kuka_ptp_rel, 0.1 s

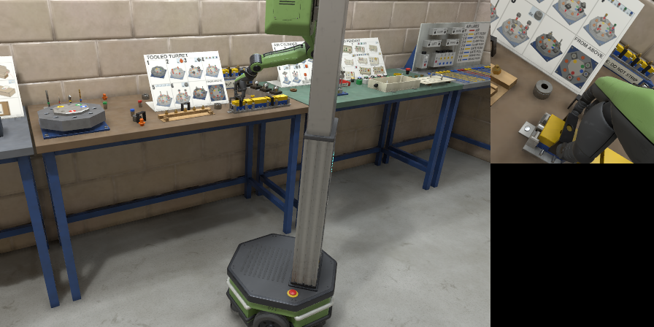R joints -25 38 105 -54 70, 350 -405 936, 7 4 -100, 72 -70 2, 27, tips 16 17 124, 17 74 125, 6 45 63, -10 43 55. Torso joints 928. Base. Camera -207 1549 1472, 23 -88 -41, -96 -27 3

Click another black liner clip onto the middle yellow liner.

PTP_REL {A1 0.10, A2 -0.20, A3 -0.48, A4 0.56, A5 -0.04}
GRIP(11.7)
